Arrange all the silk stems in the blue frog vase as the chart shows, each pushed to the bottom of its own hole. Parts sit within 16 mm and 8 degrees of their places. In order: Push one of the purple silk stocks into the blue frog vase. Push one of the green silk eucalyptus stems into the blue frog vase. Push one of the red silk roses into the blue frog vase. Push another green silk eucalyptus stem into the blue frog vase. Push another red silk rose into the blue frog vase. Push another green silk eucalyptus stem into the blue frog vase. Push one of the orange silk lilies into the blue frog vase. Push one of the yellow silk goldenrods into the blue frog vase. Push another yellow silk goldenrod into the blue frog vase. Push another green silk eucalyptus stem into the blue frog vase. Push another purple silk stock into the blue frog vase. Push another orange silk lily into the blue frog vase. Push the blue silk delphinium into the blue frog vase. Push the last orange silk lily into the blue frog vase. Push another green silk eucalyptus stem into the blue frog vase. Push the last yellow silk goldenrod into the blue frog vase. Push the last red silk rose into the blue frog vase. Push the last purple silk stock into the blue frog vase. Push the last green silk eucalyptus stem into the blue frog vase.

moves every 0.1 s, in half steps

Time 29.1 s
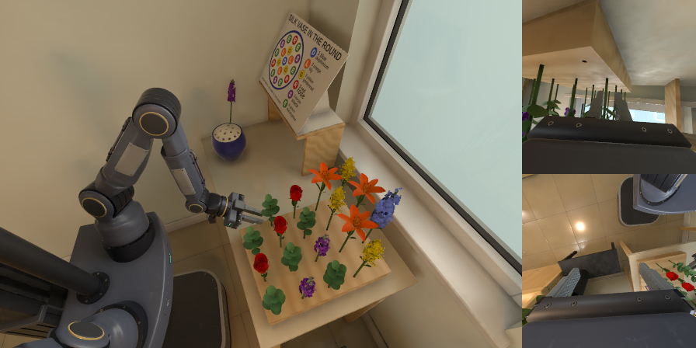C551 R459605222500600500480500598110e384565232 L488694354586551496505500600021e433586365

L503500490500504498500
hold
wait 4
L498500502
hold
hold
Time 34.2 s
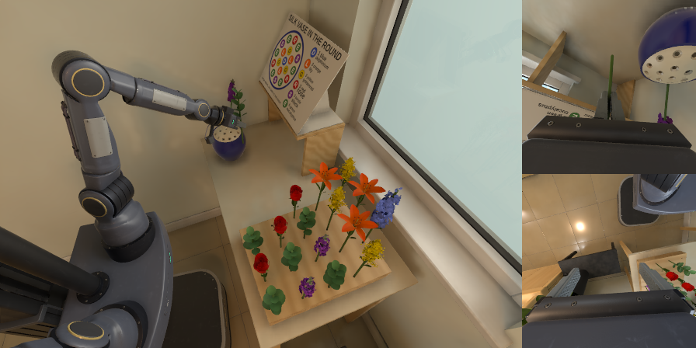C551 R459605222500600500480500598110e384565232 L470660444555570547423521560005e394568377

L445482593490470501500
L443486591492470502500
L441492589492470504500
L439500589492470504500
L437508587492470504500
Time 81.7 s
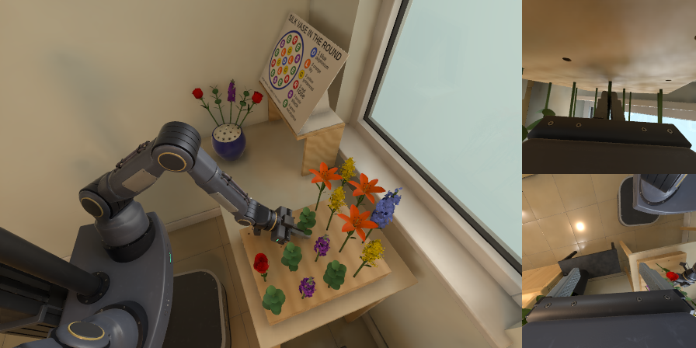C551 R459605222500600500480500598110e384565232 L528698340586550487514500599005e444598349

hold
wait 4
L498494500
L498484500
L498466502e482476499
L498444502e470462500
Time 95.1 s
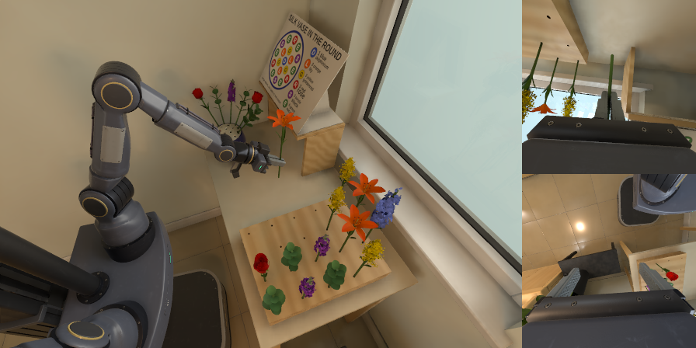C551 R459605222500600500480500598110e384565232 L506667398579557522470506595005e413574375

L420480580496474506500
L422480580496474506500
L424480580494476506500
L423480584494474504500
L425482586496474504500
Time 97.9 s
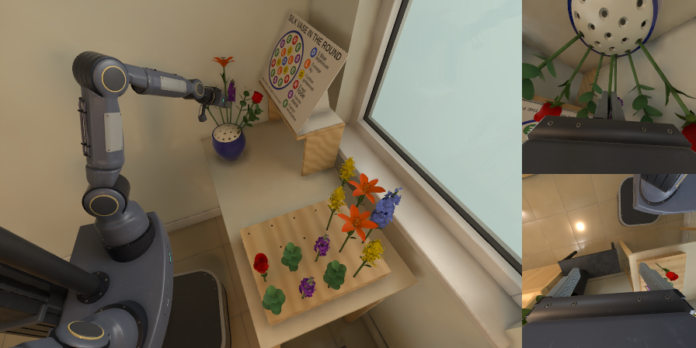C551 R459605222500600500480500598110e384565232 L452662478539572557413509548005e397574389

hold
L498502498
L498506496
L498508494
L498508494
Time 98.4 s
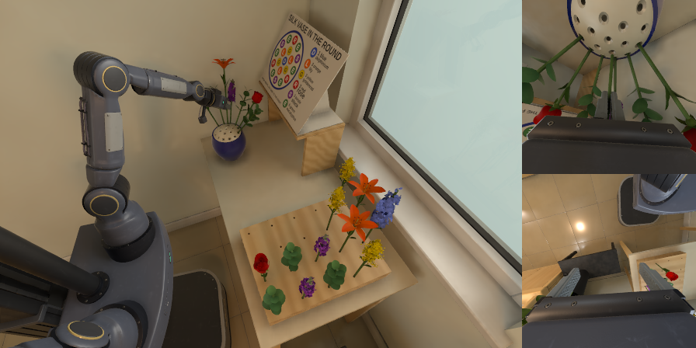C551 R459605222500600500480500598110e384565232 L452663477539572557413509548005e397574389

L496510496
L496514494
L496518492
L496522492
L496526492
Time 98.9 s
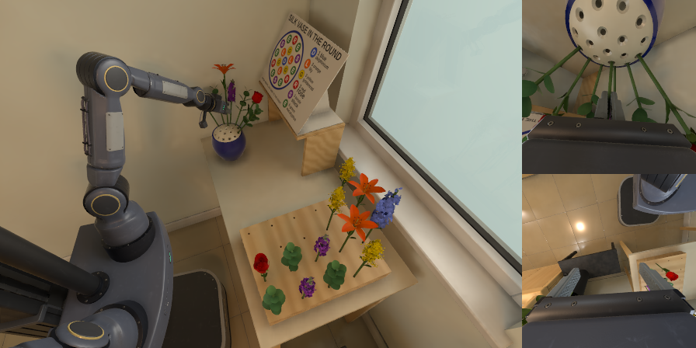C551 R459605222500600500480500598110e384565232 L452669475539572557413509548005e397575391

L496526492
L496522492
L496520492
L496516494
L498510494
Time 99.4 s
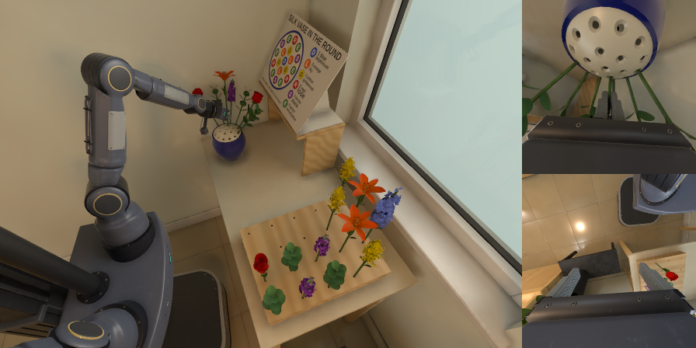C551 R459605222500600500480500598110e384565232 L452675474539572557413509548005e397577394

L498506496
hold
L498502498
hold
hold
L498500498500500500516
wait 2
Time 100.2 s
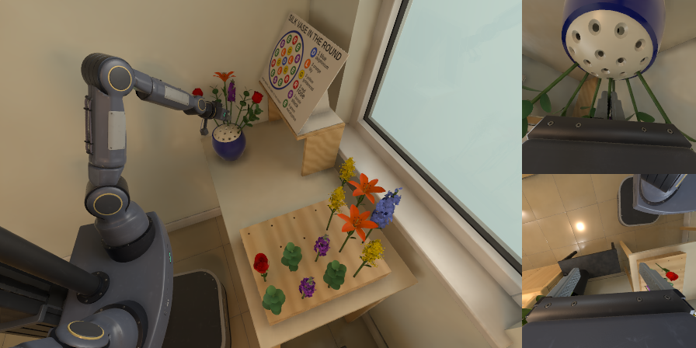C551 R459605222500600500480500598110e384565232 L452675473539572557413509548011e397577395

L498498500
hold
L498496498
L495492490
L489488481
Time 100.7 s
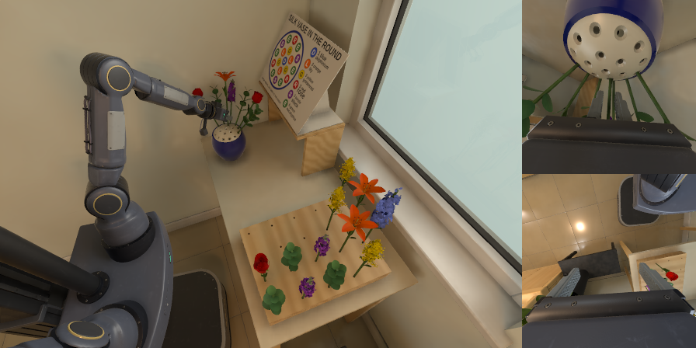C551 R459605222500600500480500598110e384565232 L451674472539572557413509548021e397576394

L484482469500502500500
L486480459
L503482442502508498500
L524488429504514498500
L542496418504518498500
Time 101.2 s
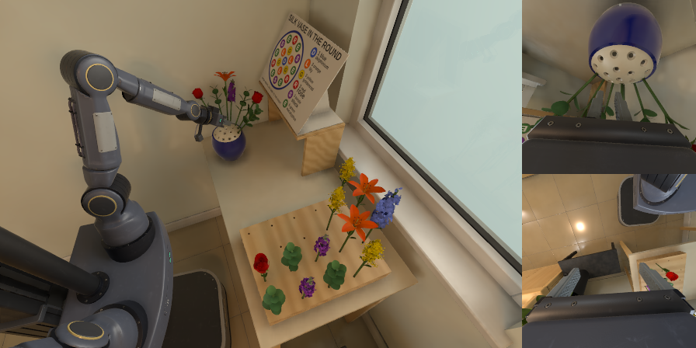C551 R459605222500600500480500598110e384565232 L453670457545570555417509555021e392571386

L559502413504522496500
L565508413504524496500
L567510413504524496500
L571512412504524496500
L571514412504524496500
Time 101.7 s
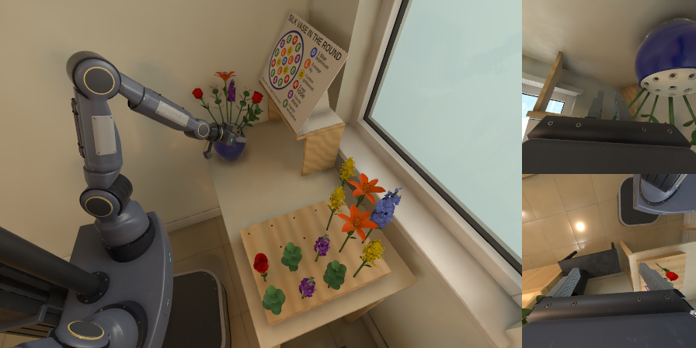C551 R459605222500600500480500598110e384565232 L471673433558567547431509572021e397571383

L571516414504524496500
L569516414504524496500
L569518412504524496500
L567518415504524496500
L569518414504524496500
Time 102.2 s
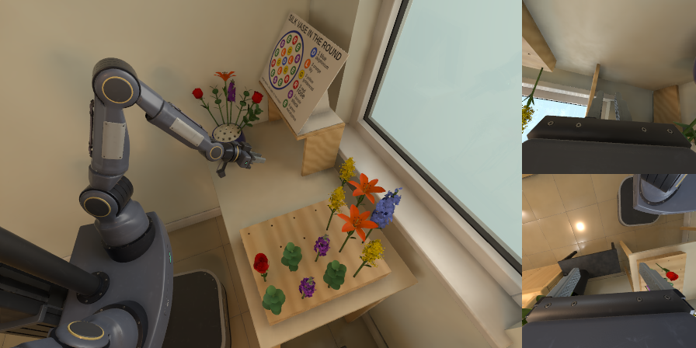C551 R459605222500600500480500598110e384565232 L491679410569563535450507586021e409574380

L567518415504524494500
L565518413504524494500
L565520411504524494500
L567518409504524494500
L563518413504524494500
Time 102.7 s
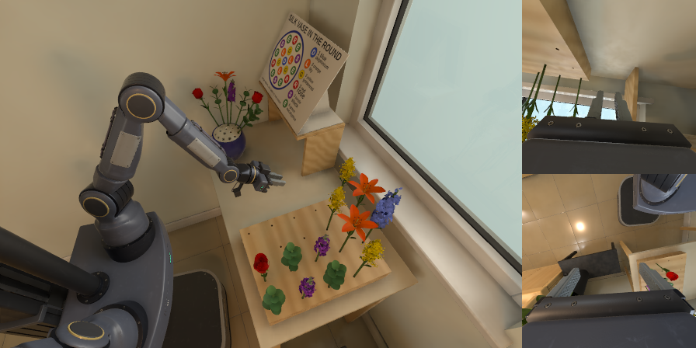C551 R459605222500600500480500598110e384565232 L510684386579558521470505595021e424581374

L563520413504524494500
L563520413504524494500
L565520411504524494500
L563520413504522492500
L559518417504520492500
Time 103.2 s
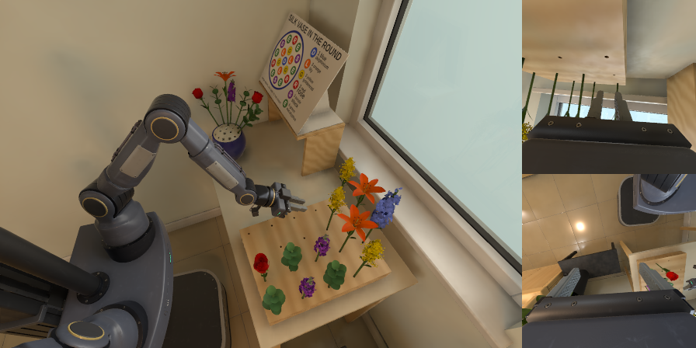C551 R459605222500600500480500598110e384565232 L527691362585553506492502600021e437591366

L552516429504516494500
L543514436502514496500
L533510454500510496500
L520506469500506498500
L511504483500504498500
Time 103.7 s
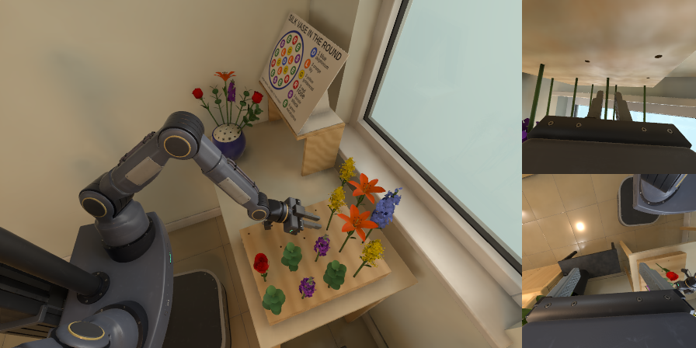C551 R459605222500600500480500598110e384565232 L537694348586550499502500600021e444598360

L504500492
L500498500500500500500
hold
hold
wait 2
L498500504
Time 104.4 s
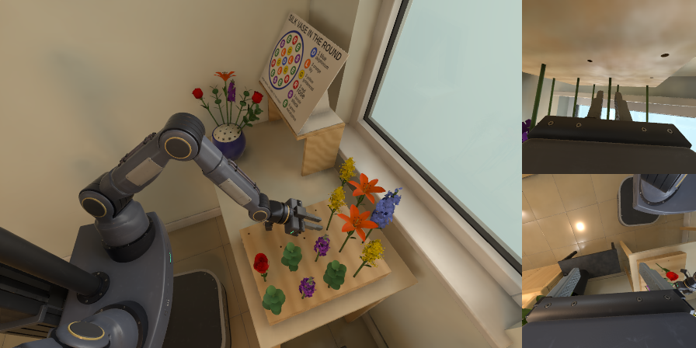C551 R459605222500600500480500598110e384565232 L538694348587550498502500600021e445599359

hold
hold
L498498502
hold
hold
L502502500
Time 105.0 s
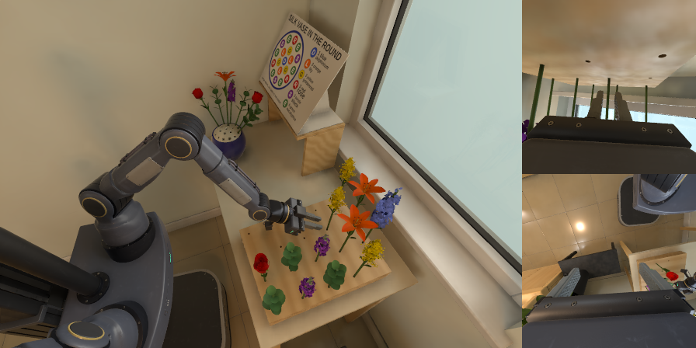C551 R459605222500600500480500598110e384565232 L538694348587550498502500600021e445599360

L510508499
L524514499
L534514500
L534510500
L528506502500500500479
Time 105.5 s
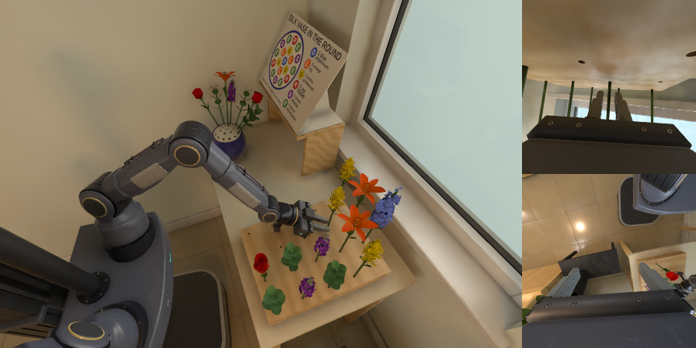C551 R459605222500600500480500598110e384565232 L546698348587550498502500600021e448605358

L518502501
L510498501
L504498500
hold
L500500502
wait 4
L500498502
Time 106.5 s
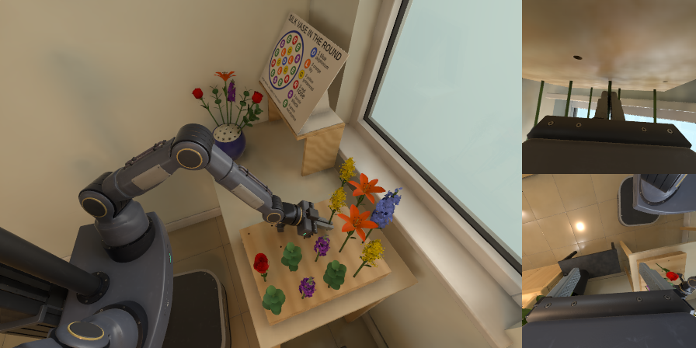C551 R459605222500600500480500598110e384565232 L548698348586550498502500600005e450607358

L500490502
L500476502
L500450502
L500434502
L498430502
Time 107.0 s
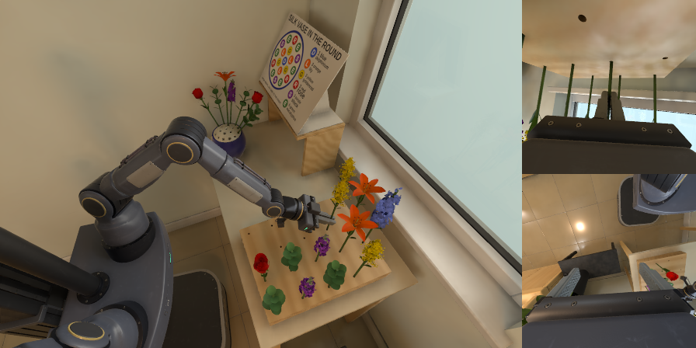C551 R459605221500600500480500598110e384565232 L548687348586550498502500600005e446600357

L494438504
L481440515500496500500
L465438526500494502500
L446440541502490504500
L433442556502486506500
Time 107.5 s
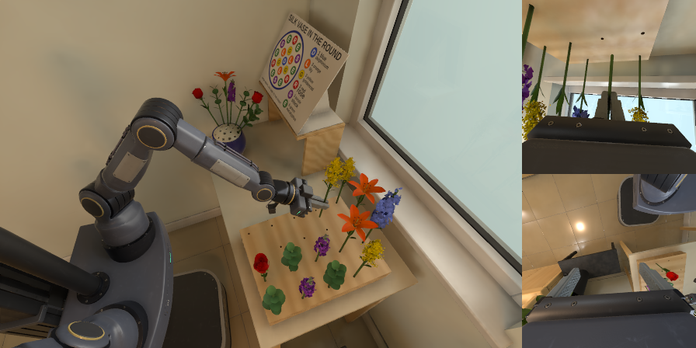C551 R459605222500600500480500598110e384565232 L539671355585552503496499600005e435587356

L426446566500484506500
L426452570500484506500
L424456574502482506500
L426460576502482506500
L426464578502482506500
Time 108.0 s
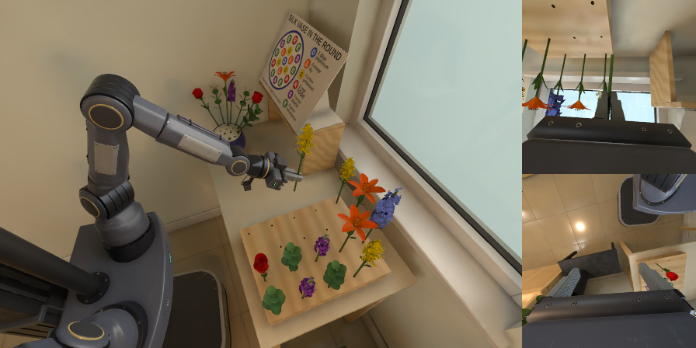C551 R459605222500600500480500598110e384565232 L519658375581556517481499598005e417573357

L428468580502482506500
L427470582500482506500
L427472586500482508500
L427476590502482508500
L429478590502480506500
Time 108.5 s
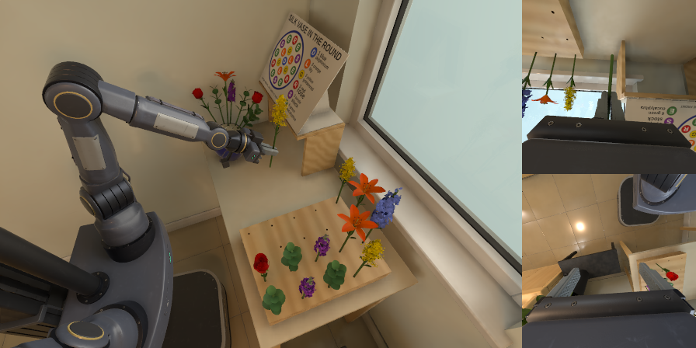C551 R459605222500600500480500598110e384565232 L500651397574561530465497594005e401566358

L431480590502480506500
L433482593502480508500
L435486593502480508500
L435488597502480506500
L439494597502482506500
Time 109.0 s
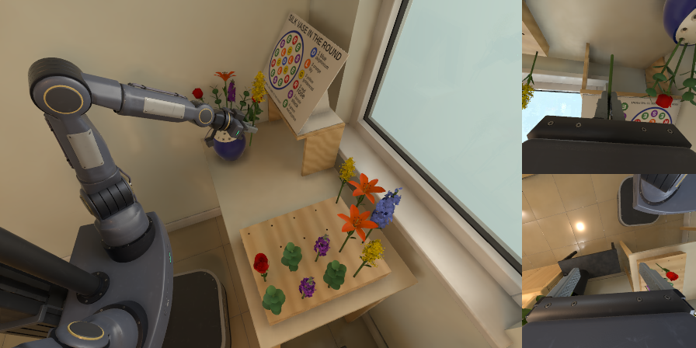C551 R459605222500600500480500598110e384565232 L483648422563565542449493586005e394564360

L441496599502480508500
L443500599502480508500
L445506599502480506500
L449512599502480506500
L453520600502480506500
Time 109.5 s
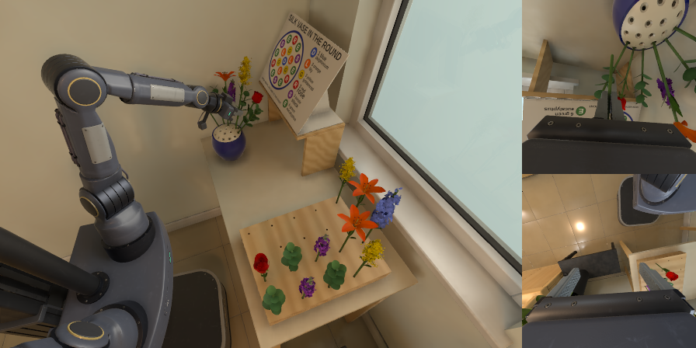C551 R459605222500600500480500598110e384565232 L468650450549568554435488575005e397566367

L463528590502482506500
L472534581502486506500
L481538563500490504500
L488538543500494500500
L495528524502496500500
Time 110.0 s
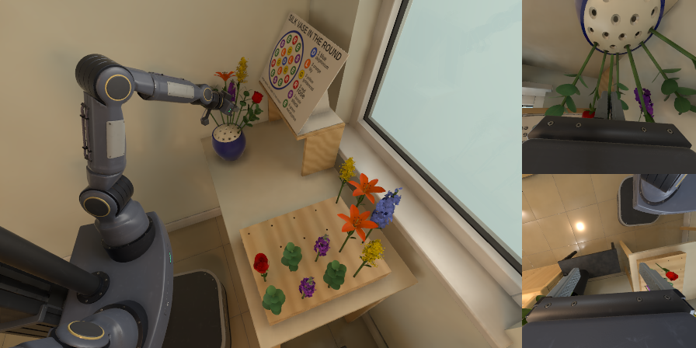C551 R459605222500600500480500598110e384565232 L462660468541570559428486568005e404572379

L497518510
L500506502500500500500
L498500500
hold
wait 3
L498498498
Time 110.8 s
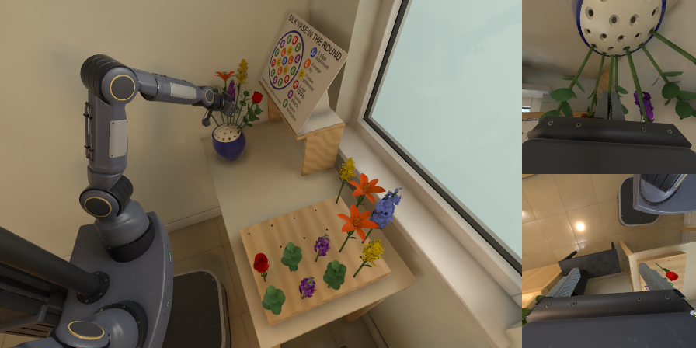C551 R459605222500600500480500598110e384565232 L463661469541570559428485567005e406573381

L498498496
hold
hold
hold
L498502498
L496506496
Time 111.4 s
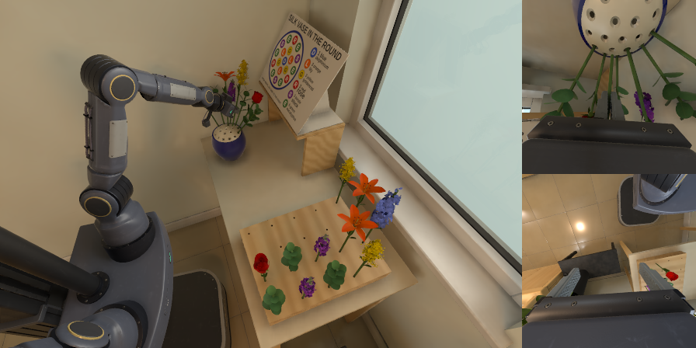C551 R459605222500600500480500598110e384565232 L463662468541570559428485567005e406573381

L496508498
L494508500
L494510498
L494512498
L492518498
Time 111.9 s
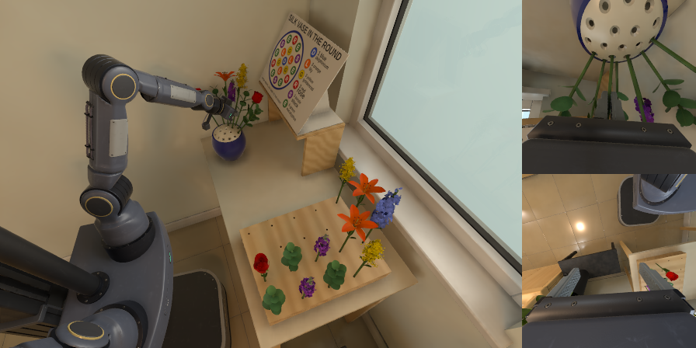C551 R459605222500600500480500598110e384565232 L462666468541570559428485567005e405574383

L490522495
L490526495
L490526497
L490524495
L492520496
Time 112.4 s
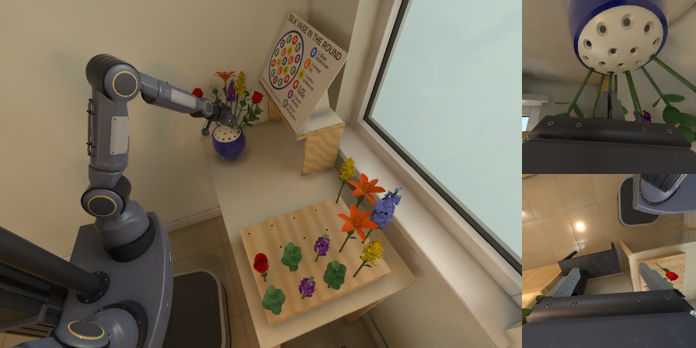C551 R459605222500600500480500598110e384565232 L460673467541570559428485567005e404575388

L494514498
L494510498
L494506498
L496502498
hold
hold
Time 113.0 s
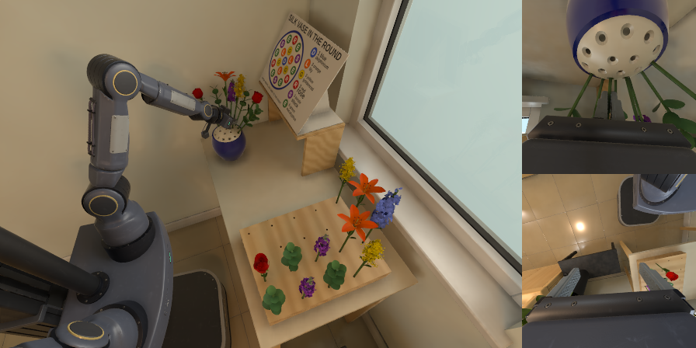C551 R459605222500600500480500598110e384565232 L459675467541569559428485567005e403576390

L498502498500500500516
L498500498
hold
hold
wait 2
L492494494
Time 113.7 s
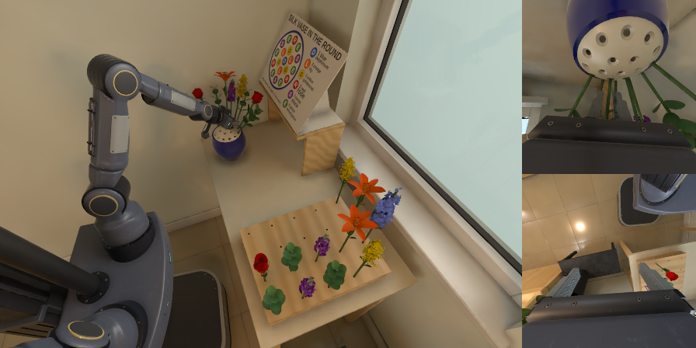C551 R459605222500600500480500598110e384565232 L459675467541570559428485567021e403576390

L487490485
L481484475
L484484465500502500500
L497488452500504498500
L513496441502508496500
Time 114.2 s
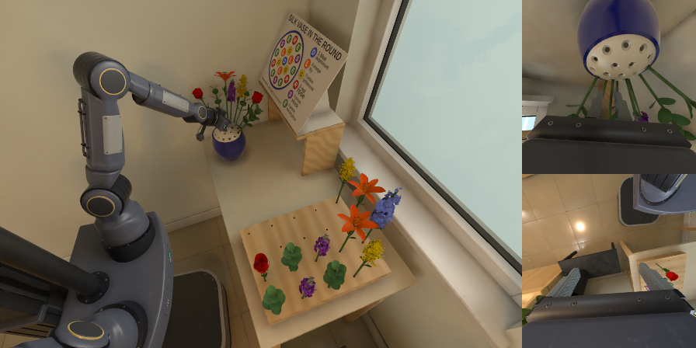C551 R459605222500600500480500598110e384565232 L456672459542569558429486569021e399572385

L536504428502512492500
L554510419503516490500e496500502
L565514417502518492500e508506506
L568516420500520492500e522510507
L574518422501520490500
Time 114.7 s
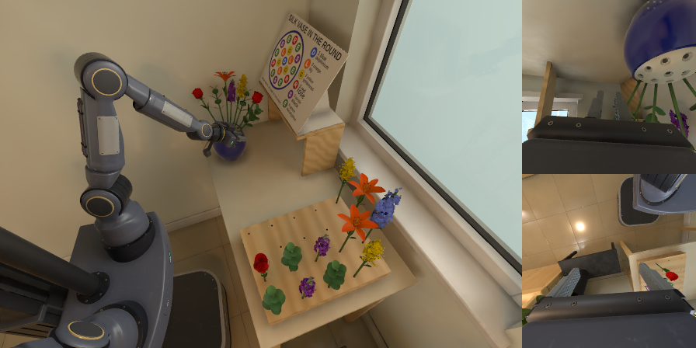C551 R459605222500600500480500598110e384565232 L471675438555565553439489578021e400573384

L578520424501522490500
L582520426499522490500
L582518432498522492500
L582518432500522492500
L582518432499522490500
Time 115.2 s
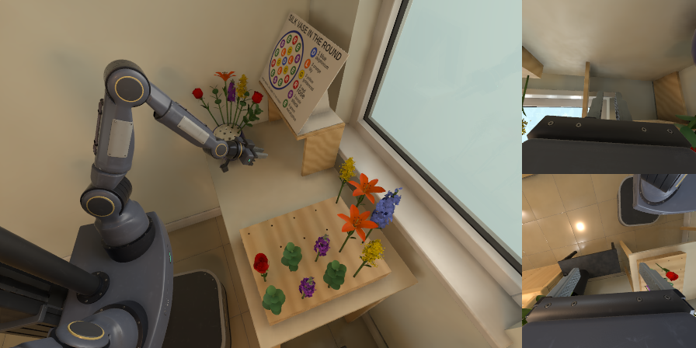C551 R459605222500600500480500598110e384565232 L493681419570560540455493589021e413579385

L586518435499524490500
L583518438498524492500
L586518437498522494500
L586518437498522494500
L586518435498524494500
